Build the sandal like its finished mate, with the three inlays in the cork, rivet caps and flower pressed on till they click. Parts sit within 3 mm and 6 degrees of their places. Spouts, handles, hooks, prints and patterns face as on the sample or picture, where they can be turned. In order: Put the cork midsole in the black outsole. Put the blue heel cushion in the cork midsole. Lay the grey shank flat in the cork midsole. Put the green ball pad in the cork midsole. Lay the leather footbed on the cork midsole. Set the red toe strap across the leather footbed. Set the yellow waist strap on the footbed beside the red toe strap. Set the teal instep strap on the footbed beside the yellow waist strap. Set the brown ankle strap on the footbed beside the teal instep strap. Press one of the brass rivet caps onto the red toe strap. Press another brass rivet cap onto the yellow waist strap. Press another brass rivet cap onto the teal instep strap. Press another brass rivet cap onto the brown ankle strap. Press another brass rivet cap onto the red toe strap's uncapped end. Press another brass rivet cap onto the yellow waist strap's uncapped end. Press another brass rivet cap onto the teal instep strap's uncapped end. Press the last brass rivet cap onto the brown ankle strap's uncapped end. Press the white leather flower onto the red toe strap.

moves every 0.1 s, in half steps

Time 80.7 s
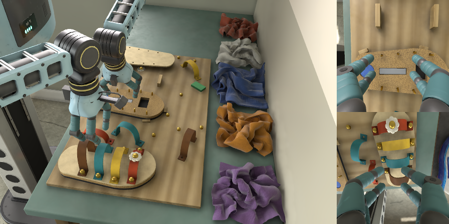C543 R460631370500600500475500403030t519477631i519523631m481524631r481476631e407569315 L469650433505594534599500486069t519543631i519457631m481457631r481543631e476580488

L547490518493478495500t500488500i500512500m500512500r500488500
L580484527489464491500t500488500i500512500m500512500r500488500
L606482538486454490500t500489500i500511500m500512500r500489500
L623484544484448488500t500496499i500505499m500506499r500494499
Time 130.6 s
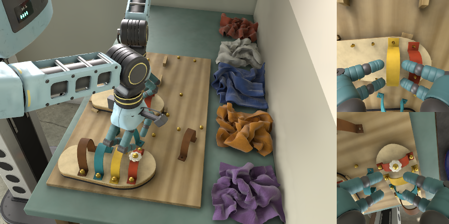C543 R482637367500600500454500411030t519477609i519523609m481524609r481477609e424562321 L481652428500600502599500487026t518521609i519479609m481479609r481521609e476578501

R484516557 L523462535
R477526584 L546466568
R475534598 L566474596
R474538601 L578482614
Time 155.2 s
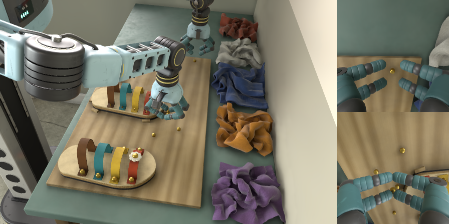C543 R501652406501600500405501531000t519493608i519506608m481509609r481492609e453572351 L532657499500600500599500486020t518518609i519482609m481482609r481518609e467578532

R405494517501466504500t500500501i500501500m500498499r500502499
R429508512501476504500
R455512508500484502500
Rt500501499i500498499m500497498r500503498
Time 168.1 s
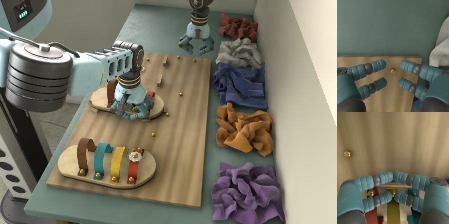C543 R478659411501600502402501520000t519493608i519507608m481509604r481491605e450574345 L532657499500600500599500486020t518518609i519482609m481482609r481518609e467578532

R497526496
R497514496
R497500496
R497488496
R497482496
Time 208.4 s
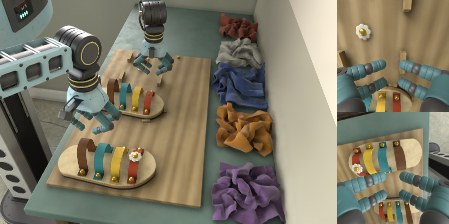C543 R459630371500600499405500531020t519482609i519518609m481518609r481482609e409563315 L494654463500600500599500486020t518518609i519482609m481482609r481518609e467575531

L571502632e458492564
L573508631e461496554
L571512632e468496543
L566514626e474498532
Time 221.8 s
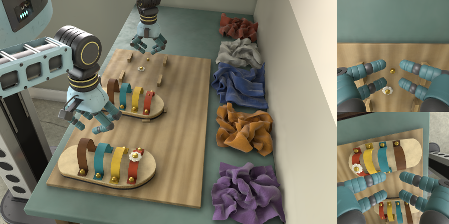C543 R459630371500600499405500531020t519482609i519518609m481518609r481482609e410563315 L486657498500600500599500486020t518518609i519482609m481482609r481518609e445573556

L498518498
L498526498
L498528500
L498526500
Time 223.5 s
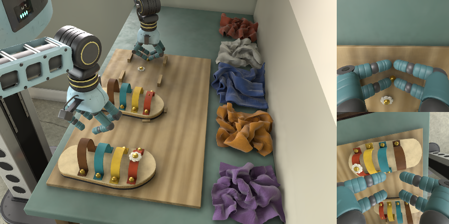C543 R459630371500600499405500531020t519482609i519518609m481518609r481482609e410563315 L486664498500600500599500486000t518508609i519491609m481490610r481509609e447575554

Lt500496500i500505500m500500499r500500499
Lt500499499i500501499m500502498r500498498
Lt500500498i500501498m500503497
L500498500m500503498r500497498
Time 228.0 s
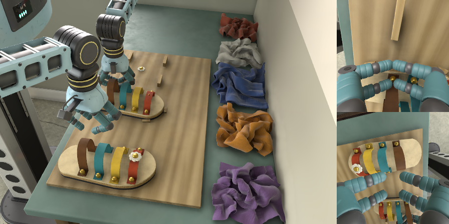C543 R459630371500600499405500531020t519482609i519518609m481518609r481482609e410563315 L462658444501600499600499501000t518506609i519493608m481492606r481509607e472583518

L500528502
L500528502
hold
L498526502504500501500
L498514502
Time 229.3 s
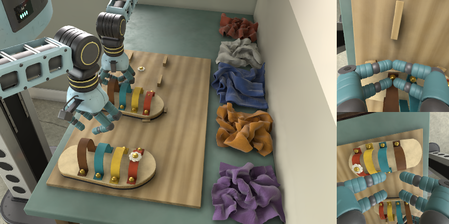C543 R459630371500600499405500531020t519482609i519518609m481518609r481482609e409563315 L463657444500600500600500501000t519506609i519493608m481492610r481508610e472582518

hold
L498500502t500501499i500500499m500502498r500498498
Lt500507500i500494500m500495499r500505499
Lt500513501i500488501m500489500r500511500
L499496504t500514501i500486501m500487500r500513500
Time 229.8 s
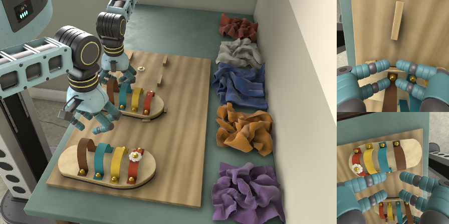C543 R459630371500600499405500531020t519482609i519518609m481518609r481482609e409563315 L463657445500600500600500501014t518515609i519485609m481485609r481515609e472582518

L506490517500506500500r500510500
L517484536500512500500
L534484568500524500500i500498500
L548490598500534500500
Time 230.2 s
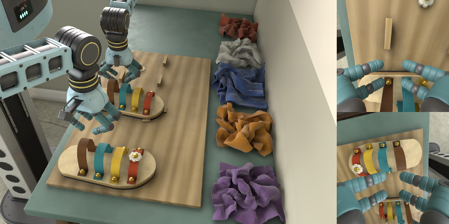C543 R459631371500600499405500531020t519482609i519518609m481518609r481482609e409563315 L466655451500600500600500493028t518522609i519478609m481478609r481522609e471580523

L557500617500542500500e452466604
L562508625500544500500e443470601
L559514621500542500500e442474589
L554516612500540500500
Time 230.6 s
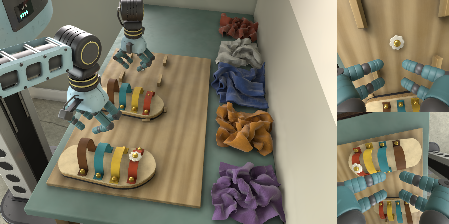C543 R459630371500600499405500531020t519482609i519518609m481518609r481482609e409563315 L476656471499600499595500470028t518522609i519478609m481478609r481522609e462575540

L545514593502534498500
L534512574502526498500
L521508548502516498500
hold
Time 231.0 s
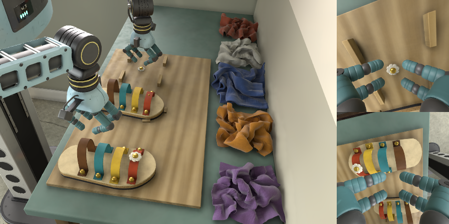C543 R459630371500600499405500531020t519482609i519518609m481518609r481482609e409563315 L482658482500600500590500457028t518522609i519478609m481478609r481522609e455574547

hold
hold
hold
L500506500
L500516498
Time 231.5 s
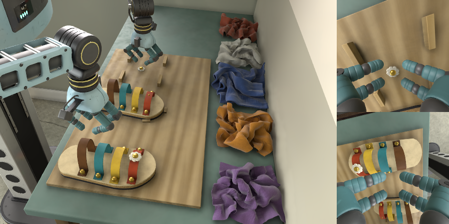C543 R459630371500600499405500531020t519482609i519518609m481518609r481482609e409563315 L482658483500600500590500456028t518522609i519478609m481478609r481522609e455574548

L500524498
L498528498
L498524500
L498520500500500500500
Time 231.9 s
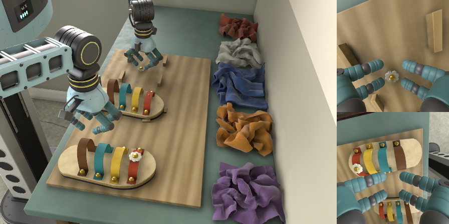C543 R459630371500600499405500531020t519482609i519518609m481518609r481482609e409563315 L482663482500600500590500456028t518522609i519478609m481478609r481522609e456575547

hold
hold
L498502500
hold
hold
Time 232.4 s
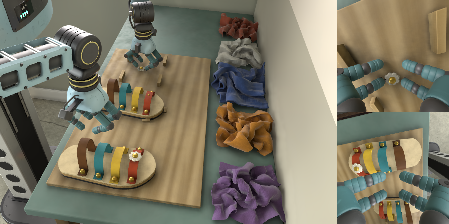C543 R459630371500600499405500531020t519482609i519518609m481518609r481482609e409563315 L482664482500600500590500456028t518522609i519478609m481478609r481522609e456576546

hold
L498500500t500495500i500505500m500505500r500495500
L498502500
Lt500495500i500505500m500505500r500495500
Lt500495500i500505500m500505500r500495500
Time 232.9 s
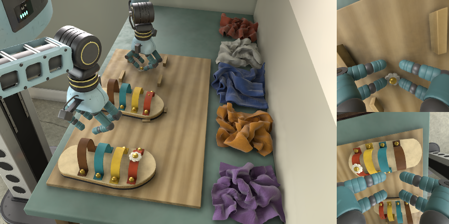C543 R459630371500600499405500531020t519482609i519518609m481518609r481482609e409563315 L482664482500600500590500456018t518517609i519483609m481482609r481518609e456576546

Lt500495500i500505500m500499500r500495500
Lt500495500i500505500m500499500r500495500
Lt500495500i500505500r500500499
Lt500495500i500505500r500501500
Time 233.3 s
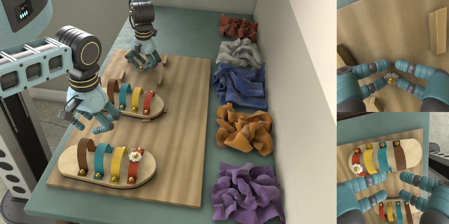C543 R459631371500600499405500531020t519482609i519518609m481518609r481482609e410563315 L482664482500600500590500456005t518510609i519489609m481481609r481516609e456576546

Lt500495500i500505500
Lt500495500i500505500
Li500505500
Lt500499499i500502498m500503499r500497499
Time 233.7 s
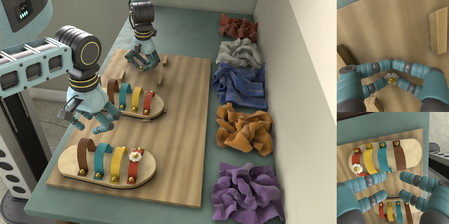C543 R459630371500600499405500531020t519482609i519518609m481518609r481482609e410563315 L482664482500600500590500456000t519506610i519493610m481482609r481516609e456576546

L498498502t500498498i500503498m500504499r500496499
L498494500500502500500
L501480492500506500500
L503462479500512500500m500504498r500496498
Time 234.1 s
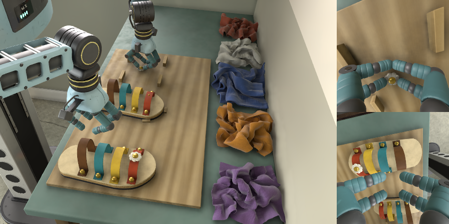C543 R459630371500600499405500531020t519482609i519518609m481518609r481482609e410563315 L482662482500600500589500454000t519506609i519493609m481482610r481516610e456576546

L511452448500524500500
L517448415500538500500
L523448392500550500500e567484414
L525450377500556500500e569484400
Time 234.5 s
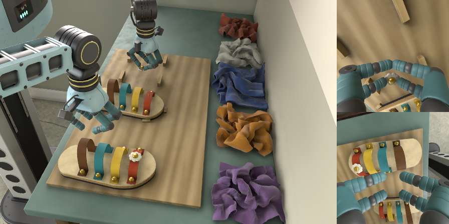C543 R459630371500600499405500531020t519482609i519518609m481518609r481482609e410563315 L485654468500600500577500437000t519506609i519493609m481482610r481516610e463574539

L527454373500556500500t500499499i500502498e564486392
L525458371500558500500e555486389
L524462369498558500500
L526466369498556498500t500499499
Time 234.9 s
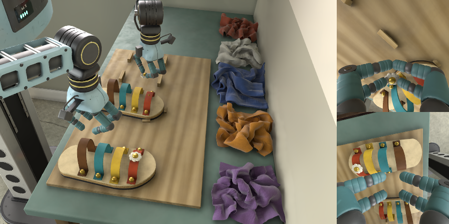C543 R459630371500600499405500531020t519482609i519518609m481518609r481482609e410563315 L490648447499600501553501415000t519506609i519493609m481482610r481516610e473571521

L525474375498554498500i500501499
L523480388498548498500
L516492413498538498500
L512504438498528498500
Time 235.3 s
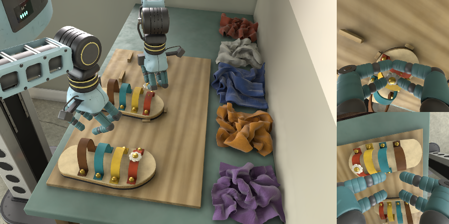C543 R459631371500600499405500531020t519482609i519518609m481518609r481482609e410563315 L494645430499600501530501404000t519506609i519493609m481482610r481516610e476571503

L505508465
hold
hold
hold
L500500502
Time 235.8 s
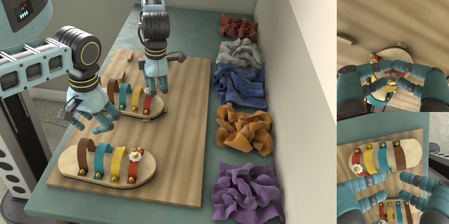C543 R459631371500600499405500531020t519482609i519518609m481518609r481482609e409563315 L495646426500600500525500403000t519506609i519493609m481482610r481516610e476573498

hold
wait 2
L498506498500510500500
L497512494500518500500
L497514494500518500500
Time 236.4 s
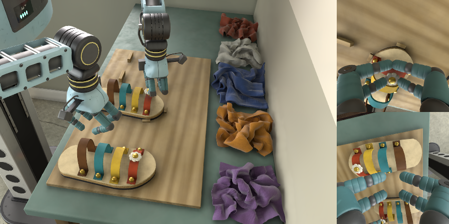C543 R459631371500600499405500531020t519482609i519518609m481518609r481482609e409563315 L495647426500600500521500402000t519506609i519493609m481482610r481516610e476573498

L498514498
L498512500
L498512502
L498514502
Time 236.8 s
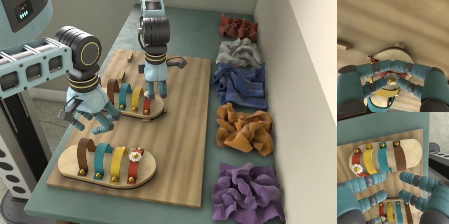C543 R459631371500600499405500531020t519482609i519518609m481518609r481482609e409563315 L495649425500600500516500401000t519506609i519493609m481482610r481516610e476574497

L498518502
L498522502
L498526502
L498530502
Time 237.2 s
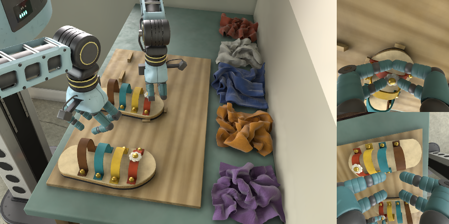C543 R459630371500600499405500531020t519482609i519518609m481518609r481482609e410563315 L495651425500600500516500401000t519506609i519493609m481482608r481516608e476575496

L498532502
L498532502
L498532502
L498532502
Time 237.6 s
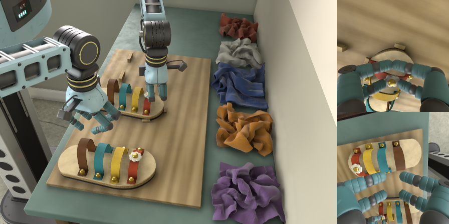C543 R459630371500600499405500531020t519482609i519518609m481518609r481482609e410563315 L495651425499600500516500401000t519506609i519493609m481481605r481516605e476576496

L499530504
L499518504m500505503
L499506504
L499496504
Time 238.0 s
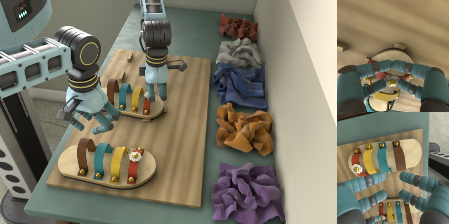C543 R459631371500600499405500531020t519482609i519518609m481518609r481482609e410563315 L495651425498600500516500401000t519506609i519493609m481482606r481516606e476576496

L498488502
L498488502
hold
hold
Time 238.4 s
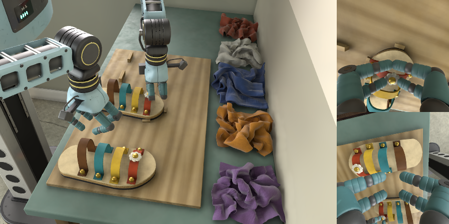C543 R459631371500600499405500531020t519482609i519518609m481518609r481482609e409563315 L495650425500600500516500401000t519506609i519493609m481482610r481516609e476575497

hold
hold
hold
L498500502t500501499i500500499m500503498r500497498
Lt500507500i500494500m500501499r500500499
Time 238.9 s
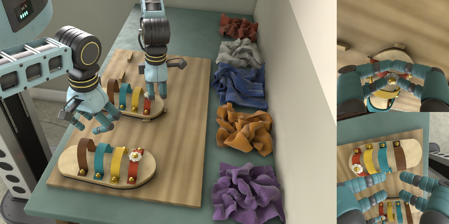C543 R459630371500600499405500531020t519482609i519518609m481518609r481482609e409563315 L495650425500600500516500401000t519506609i519493609m481482610r481516610e476575497

L498498502t500513500i500488500m500498499r500504499
L497494505t500514500i500487500m500497499r500505499
L494484515500492500500t500509500i500491500m500496500r500505500
L490474530500480500500m500498500
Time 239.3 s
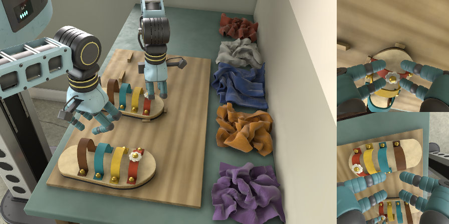C543 R459630371500600499405500531020t519482609i519518609m481518609r481482609e409563315 L494649426500600500517500401024t519520609i519481609m481480609r481520609e476574497

L481464555500460500500r500501500
L474460578500444500500
L469460595500434500500
L466460602500428500500
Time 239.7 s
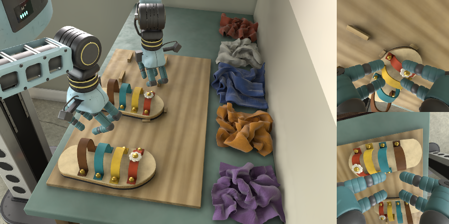C543 R459630371500600499405500531020t519482609i519518609m481518609r481482609e409563315 L491643436501600500542500409026t519521609i519479609m481479609r481521609e476570509

L464462606500426502500
L462464608500424502500e464476604
L462468608500424502500e456478603
L463470610500424502500e447480602
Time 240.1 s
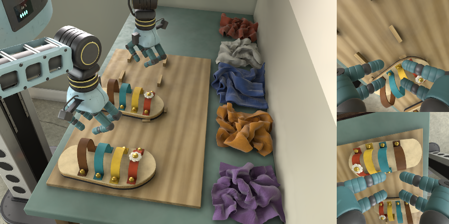C543 R459630371500600499405500531020t519482609i519518609m481518609r481482609e409563315 L486637453501600499575499434026t519521609i519479609m481479609r481521609e470566527

L463472610500424502500
L463474610500424502500
L462476606502426502500
L464480602502430502500
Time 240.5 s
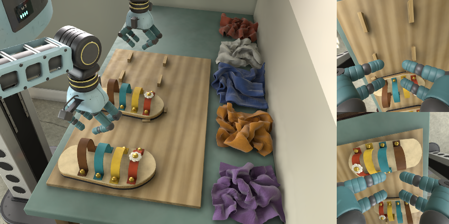C543 R459630371500600499405500531020t519482609i519518609m481518609r481482609e409563315 L480633470501600499596499471026t519521609i519479609m481479609r481521609e459565544

L468484587502440502500
L475488570500452502500
L484492545500468502500
L491494523
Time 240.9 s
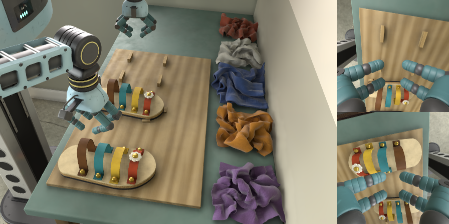C543 R459630371500600499405500531020t519482609i519518609m481518609r481482609e409563315 L476631483501600499600499500026t519521609i519479609m481479609r481521609e448566554

hold
hold
hold
hold
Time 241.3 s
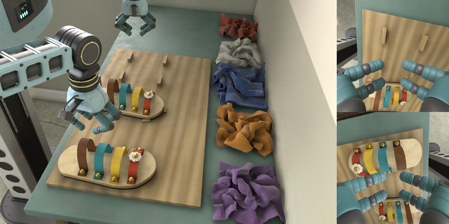C543 R459630371500600499405500531020t519482609i519518609m481518609r481482609e410563315 L476630484500600499600500503026t519521609i519479609m481479609r481521609e447566554

hold
hold
L498500500
hold
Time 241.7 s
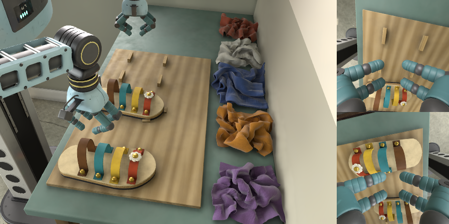C543 R459630371500600499405500531020t519482609i519518609m481518609r481482609e410563315 L476630484500600500600500503026t519521609i519479609m481479609r481521609e447566554

hold
hold
hold
hold
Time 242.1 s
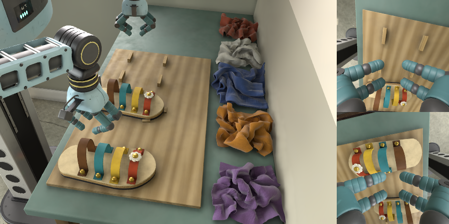C543 R459630371500600499405500531020t519482609i519518609m481518609r481482609e410563315 L476630484500600500600500503026t519521609i519479609m481479609r481521609e447566554

done
